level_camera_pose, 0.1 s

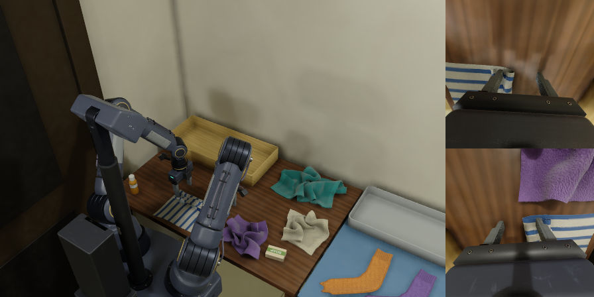R -47 1362 1305, 0 100 1, -58 1 -82, 68. L -239 1361 1439, 0 100 0, 57 0 82, 72. Base. Camera 1376, -3 63 78, 100 5 0
R488840576500600501442501418068 L440840610500600500557500582072 B500500500

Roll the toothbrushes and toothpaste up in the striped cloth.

R490841579501600501442501418068 L442841613501600501557499582072
